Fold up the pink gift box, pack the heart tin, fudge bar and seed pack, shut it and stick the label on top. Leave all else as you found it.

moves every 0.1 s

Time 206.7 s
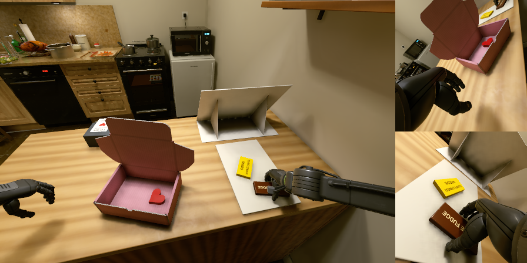C539 R570633329500600500505500600060t513503605i518575606m504576605r490576602l477578591e626563262 L396608299500600500448500414030t512482604i518439606m503439605r490439603l477437591e376555207 E496539

Rt500510500i500489500m500488500r500488500l500489502
Rt499510500i500489500m500488500r500488500l500488500
Rt499510500i500489500m500488500r500488500l500489500
Rt500502500i500499500m499500500r499500500l500497500
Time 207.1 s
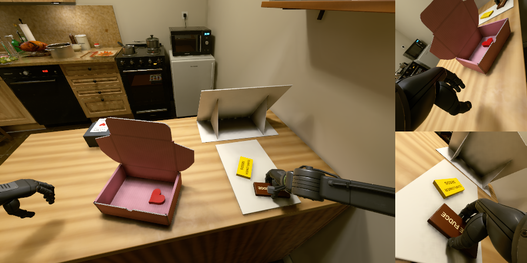C539 R570633329500600500505500600046t513507605i518566606m504565606r490564603l477563592e626563262 L396608299500600500448500414030t512482604i518439606m503439605r490439603l477437591e376555207 E496539

Rt500513499i500498499m500501499r500499500
Rt501523497i500494499m500499499r500498499
Rt501524496i500490499m500495499r501497499
Rt500524495i500486498m500491498l500499500
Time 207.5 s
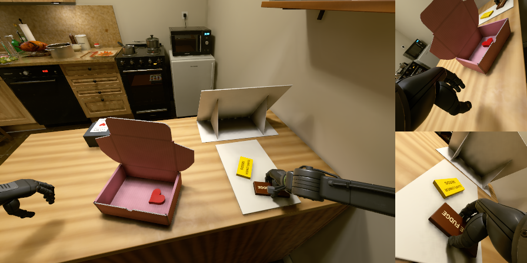C539 R570633329500600500505500600044t514510605i518568606m503567605r490567602l477564592e626563262 L396608299500600500448500414030t512482604i518439606m503439605r490439603l477437591e376555207 E496539

Rl500497500
hold
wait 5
R500494499
R500485499
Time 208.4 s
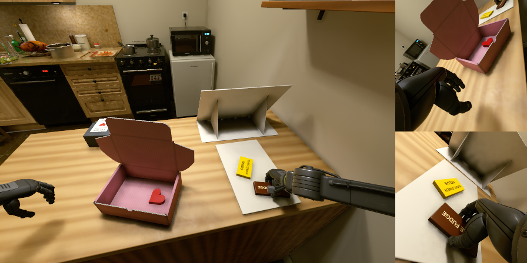C539 R570632329500600500505500600044t514510605i518567605m503567605r490567602l477562592e626563262 L396608299500600500448500414030t512482604i518439606m503439605r490439603l477437591e376555207 E496539

R500472499
R500461499
R501453499
R500450499
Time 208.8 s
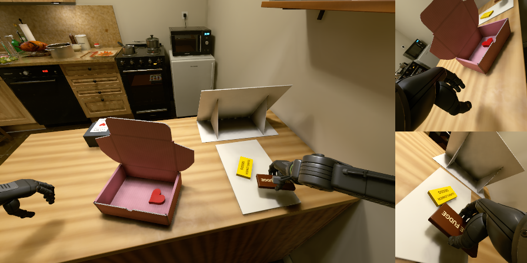C539 R570619329500600500505500600044t514510605i518567605m503567605r490567602l477562592e628560259 L396608299500600500448500414030t512482604i518439606m503439605r490439603l477437591e376555207 E496539

R500450499
R500450499
R500459499
R501475499
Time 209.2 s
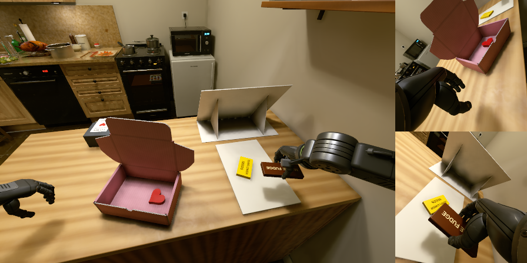C539 R570603329500600500505500600044t514510605i518567605m503567605r490567602l477562592e628556257 L396608299500600500448500414030t512482604i518439606m503439605r490439603l477437591e376555207 E496539

Rt499523496
hold
hold
hold
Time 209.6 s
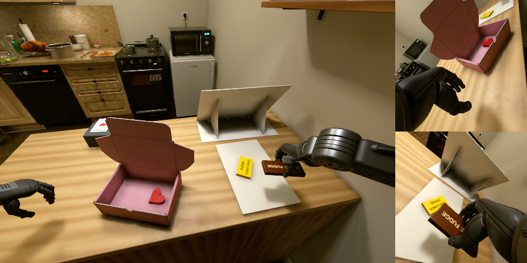C539 R570602329500600500505500600044t513510605i518567605m503567605r490567602l477562592e628556257 L396608299500600500448500414030t512482604i518439606m503439605r490439603l477437591e376555207 E496539

R478500493500493500500
R455500487500486500500
R439501483500480500500e487499536
R435501482500479500500e482498540
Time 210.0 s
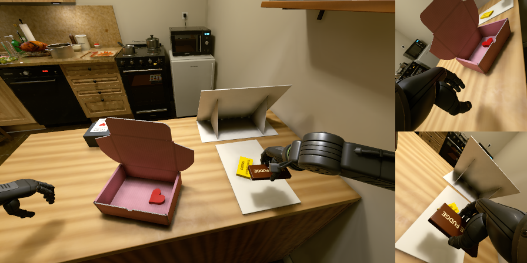C539 R555602325500600500488500599044t513510605i518567605m503567605r490567602l477562592e626556264 L396607299500600500448500414030t512482604i518439606m503439605r490439603l477437591e376555207 E496539

R435501481500478500500e478498543
R435501481500478500500e475500545
R436501481500478500500e470500546
R435501481500478501500e465501546
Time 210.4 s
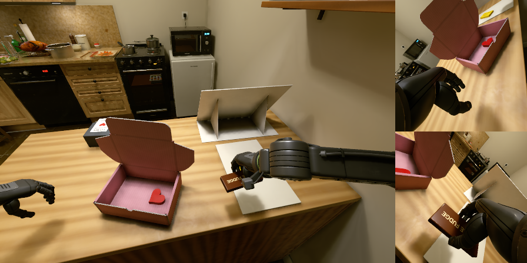C539 R532603319501600500463500593044t513510605i518567605m503567605r490567602l477562592e617556280 L396608299500600500448500414030t512482604i518439606m503439605r490439603l477437591e376555207 E496539

R435501481500479501500e459501546
R435501481500479501500e455501544
R435501481500479501500
R435501482500478501500
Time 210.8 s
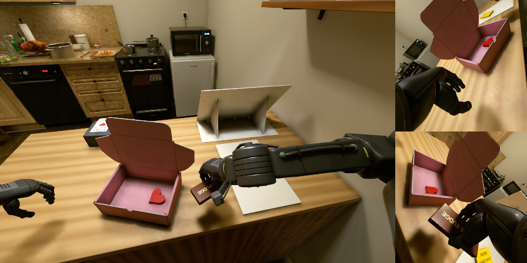C539 R509603312501600500440501580044t513510605i518567605m503567605r490567602l477562592e602556296 L396607299500600500448500414030t512482604i518439606m503439605r490439603l477437591e376555207 E496539

R435502487500478501500
R436502495500478501500
R436503503500479501500e444502523
R435503508500479501500e445499520 Le499500501
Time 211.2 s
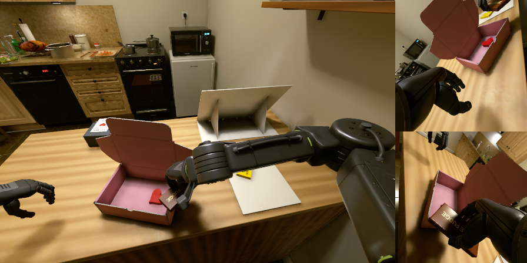C540 R486605311501600500421501562044t513510605i518567605m503567605r490567602l477562592e582558306 L396608299500600500448500414030t512482604i518439606m503439605r490439603l477437591e376556207 E496539

R435503511500478501500
R435503512501478501500
R435502513501479502500
R435503513501479502500
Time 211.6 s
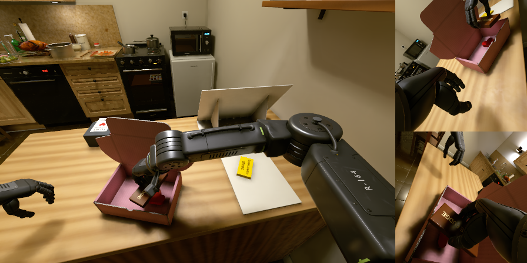C540 R463606315501600499408502539044t513510605i518567605m503567605r490567602l477562592e562557311 L396607299500600500448500414030t512482604i518439606m503439605r490439603l477437591e376555207 E496539

R435503513500479502500
R439503512501480502500
R458501509501486502500e456504495
R479500504
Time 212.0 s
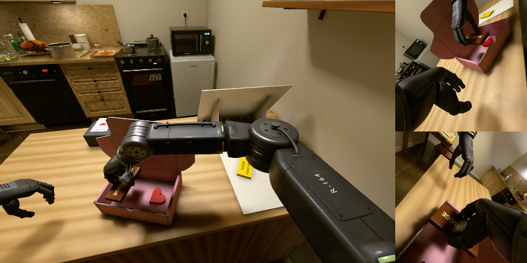C540 R444607319501600499402501518044t513510605i518567605m503567605r490567602l477562592e543560310 L397608299501600500448500414030t512482604i518439606m503439605r490439603l477437591e377555207 E496539

hold
hold
hold
hold
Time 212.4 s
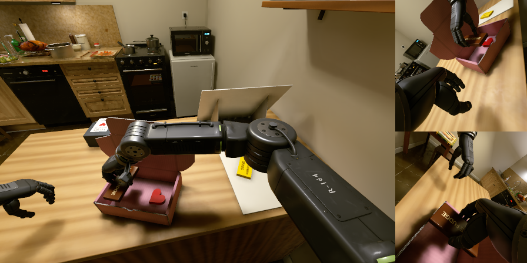C540 R443607319500600500402500517044t513510605i518567605m503567605r490567602l477562592e541560310 L396607299500600500448500414030t512482604i518439606m503439605r490439603l477437591e376555207 E496539

hold
R501499500
hold
hold
R502499500
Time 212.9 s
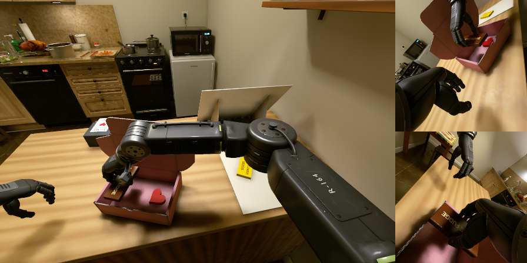C540 R444607319500600500402500517044t513510605i518567605m503567605r490567602l477562592e541560310 L396608299501600500448500414030t512482604i518439606m503439605r490439603l477437591e376555207 E496539

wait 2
Rt501524496i499487498m501492499r500497500
R499502501
R495507504
R491513507
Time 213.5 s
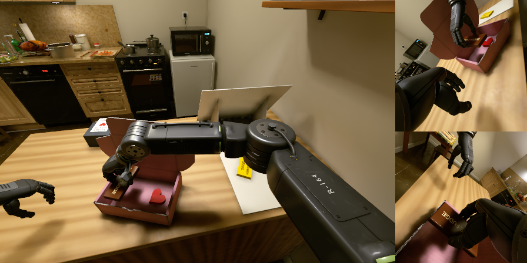C539 R443609320500600500402500518044t513510605i517567605m504567606r490567602l477562592e540561310 L396607299500600500448500414030t512482604i518439606m503439605r490439603l477437591e376555207 E496539

R489516508
R491522508
R496531505
R500540503e495531493
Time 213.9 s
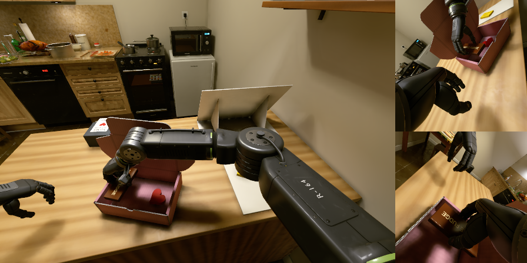C540 R440616323500600500402500517044t513510605i517567605m504567606r490567602l477562592e536566308 L397608299501600500448500414030t512482604i518439606m503439605r490439603l477437591e376555207 E496539

R501544501e495534492
R501541500
R501532500
R501520499
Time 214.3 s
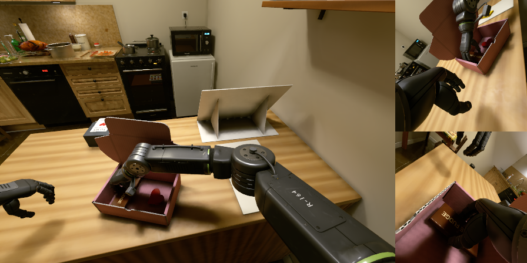C540 R439631324500600500402500517044t513510605i517567605m504567606r490567602l477562592e535576305 L396607299500600500448500414030t512482604i518439606m503439605r490439603l477437591e376555207 E496539

hold
hold
hold
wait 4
R502498499
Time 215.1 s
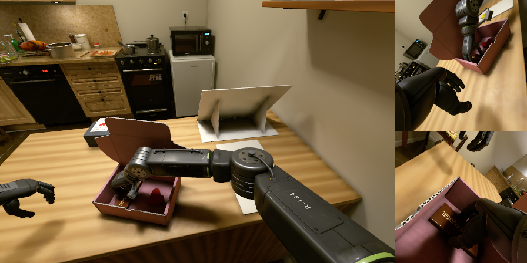C540 R439633324500600500402500517044t513510605i517567605m504567606r490567602l477562592e535577305 L396607299501600500448500414030t512482604i518439606m503439605r490439603l477437591e376555207 E496539

hold
hold
hold
Rt501518498i499490499m500494499
Rt500506500i500497500m500498500r500499500
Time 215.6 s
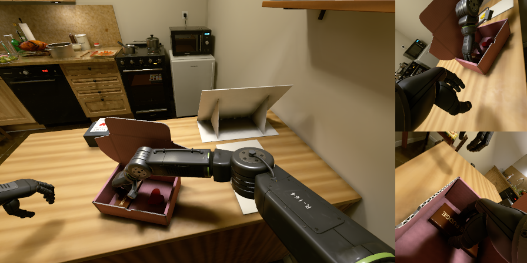C540 R440633324500600500402500517045t513509605i517567605m504567606r490567602l477562592e535577305 L397607299501600500448500414030t512482604i518439606m503439605r490439603l477437591e376555207 E496539

Rt500499500i500501500m500501500r500501500l500501500
Rt500499500i500501500m500502500r500502500l500502500
Rt500499500i500502500m500502500r500503500l500503500
Rt500498500i500502500m500502500r500503500l500503500
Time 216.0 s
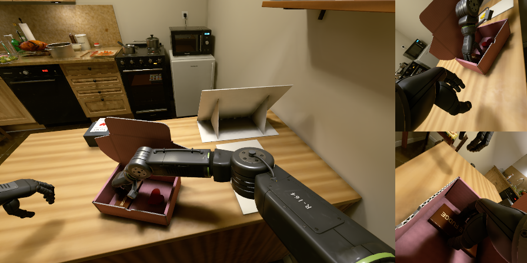C540 R440633324500600500402500517049t513507605i517569606m504569606r490569602l477564592e535577305 L396607299501600500448500414030t512482604i518439606m503439605r490439603l477437591e376555207 E496539

Rt500497500i500504500m500504500r500505500l500505500
Rt500498500l500510500
Rt499500500m500504500r500502500
Rm499503499
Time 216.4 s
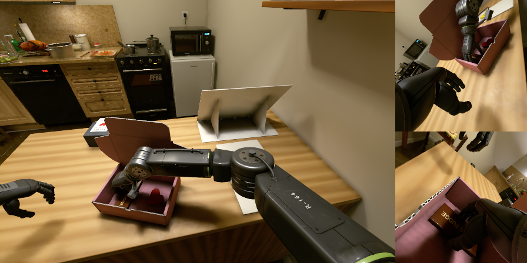C539 R440633324500600500402500517054t513505605i517572606m504572606r490573602l476575592e535577305 L396607299501600500448500414030t512482604i518439606m503439605r490439603l477437591e376555207 E496539

Rt500501500
hold
R501498499
R501490499
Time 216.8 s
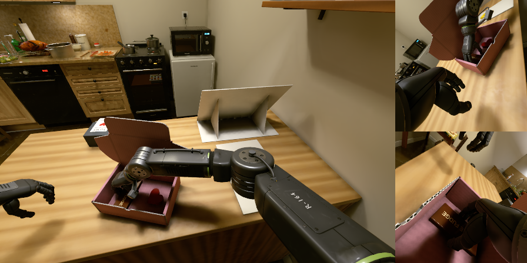C539 R440633324500600500402500517054t513506605i517573606m503573605r490573602l477575592e535577305 L396607299501600500448500414030t512482604i518439606m503439605r490439603l477437591e376555207 E496539

R501480499
R501471498m501500500
R501466498
R500464498m500499500
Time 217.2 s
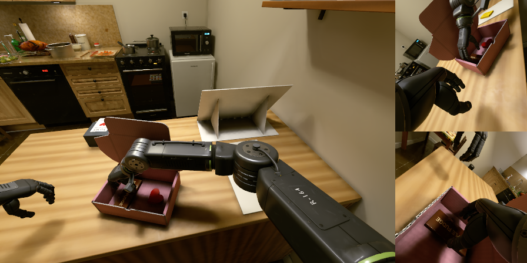C539 R440623324500600500402500517054t513506605i517573606m504574605r490573602l477575592e536573307 L396607299501600500448500414030t512482604i518439606m503439605r490439603l477437591e376555207 E496539

R500463497
R500454493e499473505
R500448490
R500460490
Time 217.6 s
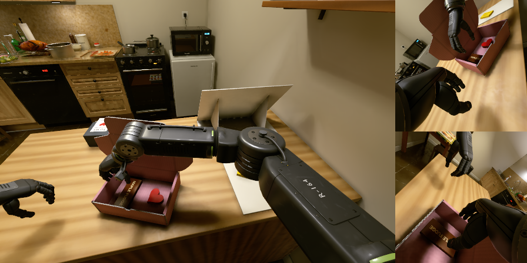C540 R439607321500600500402500517054t513506605i517573606m503573605r490573602l477575592e537565308 L396607299501600500448500414030t512482604i518439606m503439605r490439603l477437591e376555207 E496539

R500479494
hold
hold
hold
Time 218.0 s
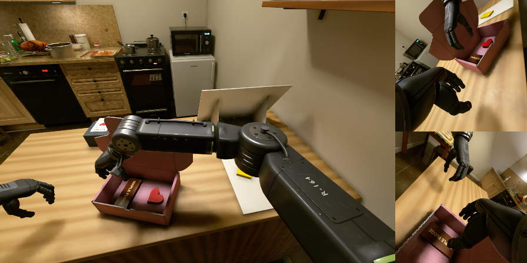C540 R439604321500600500402500517054t513506605i517573606m503573605r490573602l477575592e537562309 L396607299501600500448500414030t512482604i518439606m503439605r490439603l477437591e376555207 E496539

hold
hold
R523500493500501500500t500493500i500507500m500507500r500507500l500506498
R545500488t500488500i500512500m500512500r500513500l500510496
R562500485500502500500t500488499i500512499m500512500r500513500l500509496
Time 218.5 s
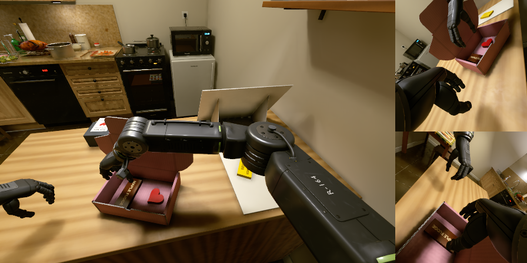C539 R445605319500600500402500518067t513499605i517580606m503579605r489580603l477580590e544562310 L397607299501600500448500414030t512482604i518439606m503439605r490439603l477437591e377555207 E496539

R567500483500502500500l500506497
R566501482499502499500e562498499
R565501482499502499500i500501500
R564501483499502499500
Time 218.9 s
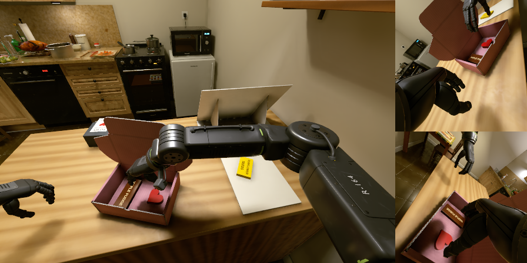C540 R467605314499600501402499521080t513493604i517586605m503586605r489587603l477585588e566562310 L396607299501600500448500414030t512482604i518439606m503439605r490439603l477437591e376555207 E496539

R565501483499502499500
R566501483499502499500
R566501483499502499500
R566501482499502499500e563496468
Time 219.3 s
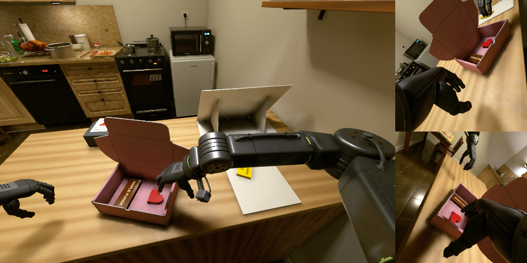C540 R490605308499600501403499524080t513492604i517587605m503586605r489587603l477585588e588563303 L396608299501600500448500414030t512482604i518439606m503439605r490439603l477437591e376555207 E496539

R564501485499502499500e561495463
R560501499499502499500e553492462
R554503516499502499500
R549503534500502499500
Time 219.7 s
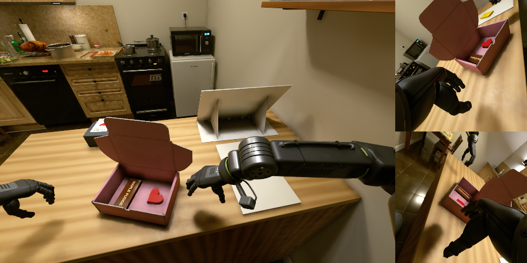C539 R511606307500600500403500526080t513492604i517587605m503586605r489587603l477585588e607561291 L396608299501600500448500414030t512482604i518439606m503439605r490439603l477437591e376555207 E496539

R546504544500502499500
R545504548500503500500
R545504548
R545504548500503500500
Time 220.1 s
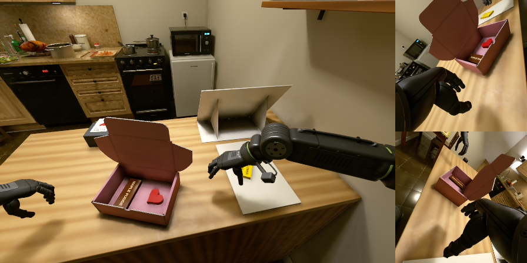C539 R527608324500600500404500529080t513492604i517587605m503586605r489587603l477585588e615561283 L396608299501600500448500414030t512482604i518439606m503439605r490439603l477437591e376555207 E496539

R544503548
R544503549501503499500
R543504549
R543504549501502499500
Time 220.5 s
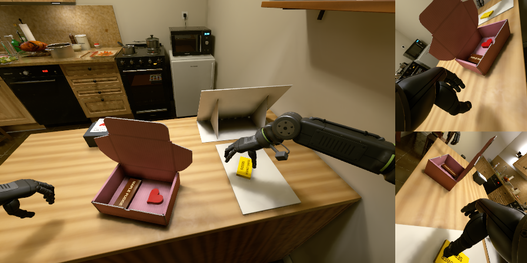C539 R542609341500600500405500531080t513492604i517587605m503586605r489587603l477585588e615562282 L396608299500600500448500414030t512482604i518439606m503439605r490439603l477437591e376555207 E496539

R541504546501502500500e492500510
R529502531e493499509
Re496500505
R504499503501501499500
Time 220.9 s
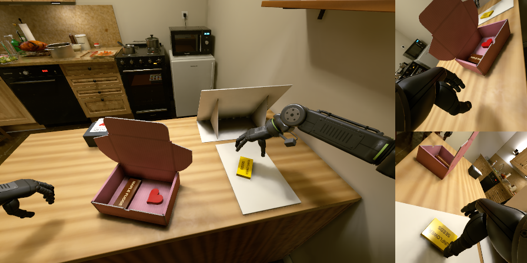C540 R553610353499600500406499533080t513492604i517587605m503586605r489587603l477585588e613562284 L396607299500600500448500414030t512482604i518439606m503439605r490439603l477437591e376555207 E496539

hold
hold
R500521500500501500500
R501542500500502500500
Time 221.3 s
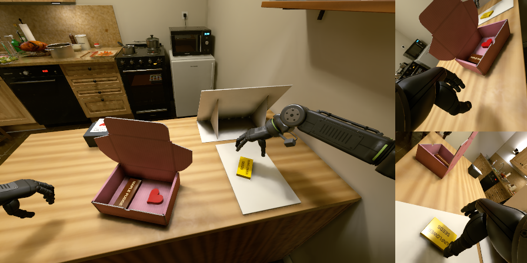C539 R553612354500600500406500534080t513492604i517587605m503586605r489587603l477585588e613563285 L396608299500600500448500414030t512482604i518439606m503439605r490439603l477437591e376555207 E496539

R501553499
R501548498
R500536498
R500526499e496508502
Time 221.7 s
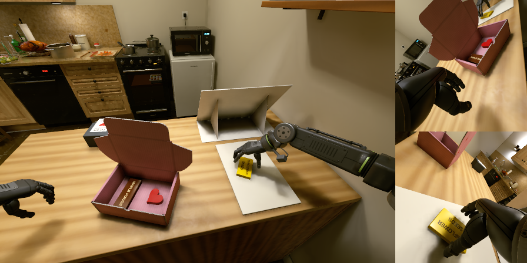C540 R553629354500600500406500535080t513492604i517587605m503586605r489587603l477585588e611570285 L396608299500600500448500414030t512482604i518439606m503439605r490439603l477437591e376555207 E496539

R500514499
hold
hold
hold
Rt500505500i500496500m500497500r500498500l500498501
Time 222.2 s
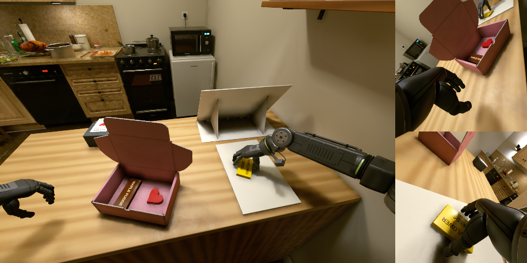C539 R553632354500600500406500535080t513493604i517586605m503586605r489587603l477585588e611571285 L396607299500600500448500414030t512482604i518439606m503439605r490439603l477437591e376555207 E496539

Rt500510500i500491500m500491500r500493500l500493503
Rt500513500i500488500m500488500r500489500l500489504
Rt500513500i500488500m500488500r500489500l500488502
Rt500513500i500488500m500488500r500489500l500488500
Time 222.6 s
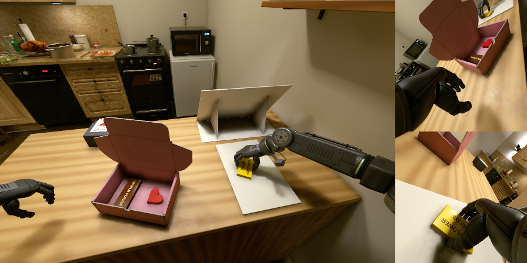C539 R553632354500600500406500535053t513507604i517573605m503573605r490575603l477570593e611571285 L396607299500600500448500414030t512482604i518439606m503439605r490439603l477437591e376555207 E496539

Rt500513500i500488500m500488500r500489500
Rt500506500i500499500m501500500r500494500l500501500
Rt500516499i500496500m500500499r500499499
R501500499t501526496i500492499m500498499r500499499
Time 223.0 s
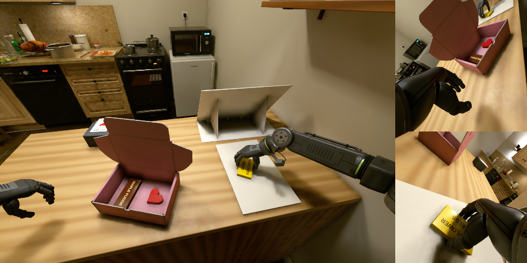C539 R553632354500600500406500535051t513508605i517572605m503572605r489571602l477568592e611571285 L396607299500600500448500414030t512482604i518439606m503439605r490439603l477437591e376555207 E496539

Rt501526496i500489499m500495499
Ri500486499m500493499l500499500
Rm500492499
Rt500523496
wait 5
R500498499
R500490499
R500479499
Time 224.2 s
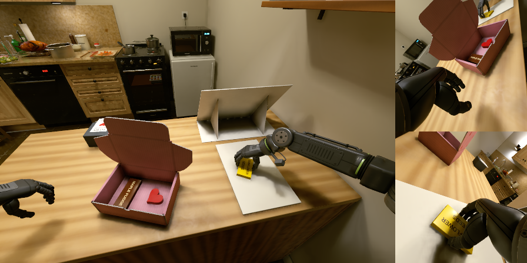C540 R553631354500600500406500535050t513509604i517572605m503572605r489572602l477568592e611570285 L396607299500600500448500414030t512482604i518439606m503439605r490439603l477437591e376555207 E496539

R501466499
R501457499
R501451499
R500450499
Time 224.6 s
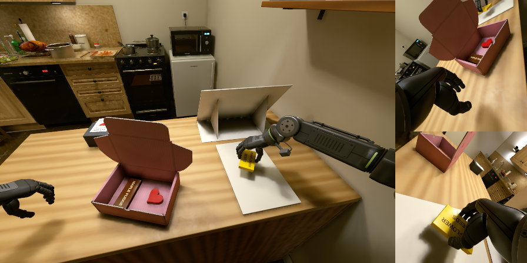C539 R553618354500600501406500535050t513509604i517572605m503572605r489572602l477568592e613566284 L396607299500600500448500414030t512482604i518439606m503439605r490439603l477437591e376555207 E496539

R500450499e502479501
R500453499
R501467499
hold
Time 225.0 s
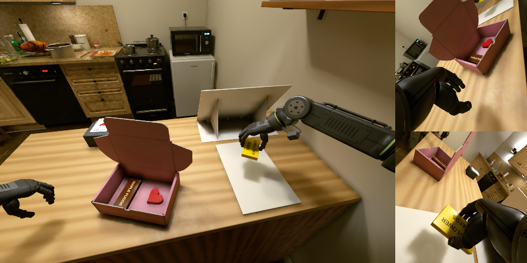C539 R553602354500600501406500535050t513509604i517572605m503572605r489572602l477568592e614559284 L396607299500600500448500414030t512482604i518439606m503439605r490439603l477437591e376555207 E496539

R501495499
hold
Rt499524496m501493499
hold
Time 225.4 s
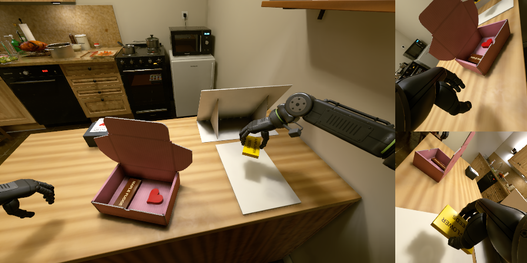C540 R553601354500600500406500535050t513509604i518572605m503572605r489572602l477568592e614559284 L396607299500600500448500414030t512482604i518439606m503439605r490439603l477437591e376555207 E496539

hold
R500500499
hold
R500500499
R500500499
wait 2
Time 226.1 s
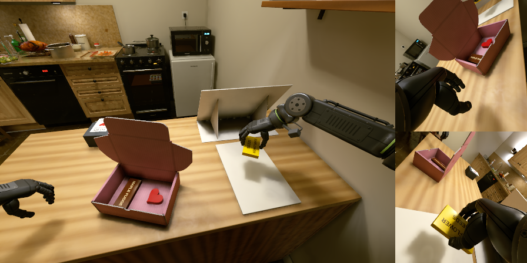C539 R553601354500600500406500535050t512509604i518571605m504572605r489572602l477568592e613559284 L396607299500600500448500414030t512482604i518439606m503439605r490439603l477437591e376555207 E496539

R486500482
R471501466500499500500t501524496r501496500
R460501453500498500500
R457501450500497500500
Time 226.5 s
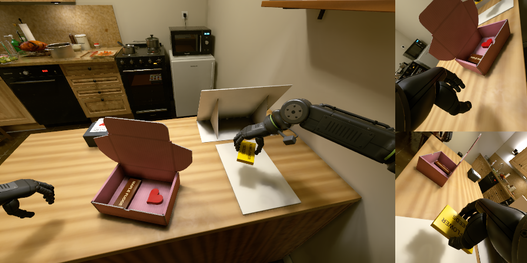C540 R545602345500600500406500534050t512509604i518571605m504572605r490572602l477568592e615559282 L396607299500600500448500414030t512482604i518439606m503439605r490439603l477437591e376555207 E496539

R457501449500497500500
R457502449499497501500
R457502450499497501500e494499507
R457502449499497501500t502524496i499487499m500493499e491496511
